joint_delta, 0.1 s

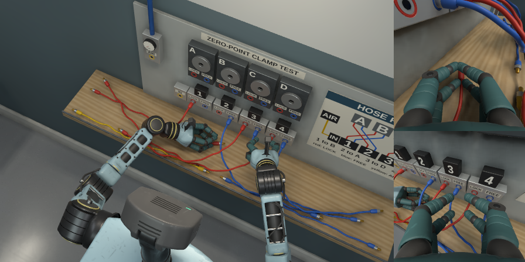R joints 27 14 -25 114 19 -74 101, 591 -72 174, 77 35 -53, 41 -91 0, 17, tips 19 -17 131, 19 16 131, -19 17 131, -19 -17 131. L joints 31 23 -22 69 89 -57 20, 621 112 28, 42 -81 -41, -89 -46 0, 0, tips 19 1 131, 19 -7 133, -19 -5 132, -19 13 132. Torso joints 710. Base. Camera -239 -220 1559, 48 22 -85, 44 -90 2

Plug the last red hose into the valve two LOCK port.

R499500500502500499500500i500500500m500500500r500499500 L470532502598468523591500t500468475i500546457m500544457r500453460 B500500500
